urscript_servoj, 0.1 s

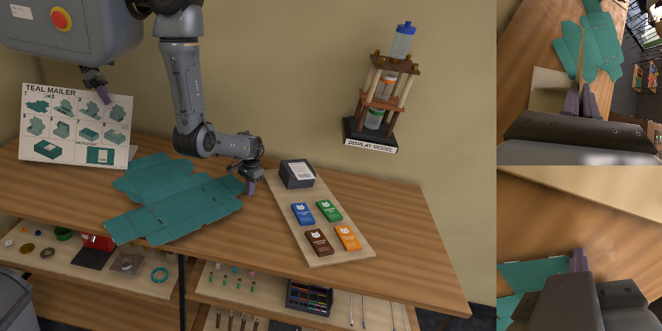R joints -10 9 16 74 -13 -68 31, 307 -422 15, -5 -10 -99, -54 -83 11, 0. L joints 39 54 -64 89 -69 16 -134, 365 215 242, -25 -64 -73, -86 -19 47, 10. Torso joints 681. Base. Camera -681 -597 836, 81 16 -57, 26 -96 10
servoj([-0.1734, 0.1574, 0.2735, 1.2991, -0.2316, -1.1913, 0.5412]) # right
rq_move(255) # right
servoj([0.6809, 0.9415, -1.1143, 1.5617, -1.2092, 0.2869, -2.3455]) # left
rq_move(229) # left
set_torso([0.681])
set_base([0.000, 0.000, 0.0000])

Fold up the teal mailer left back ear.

servoj([-0.1754, 0.1476, 0.2740, 1.3065, -0.2404, -1.1950, 0.5408]) # right
servoj([0.6887, 0.9168, -1.1348, 1.5325, -1.2300, 0.3042, -2.3846]) # left
rq_move(255) # left
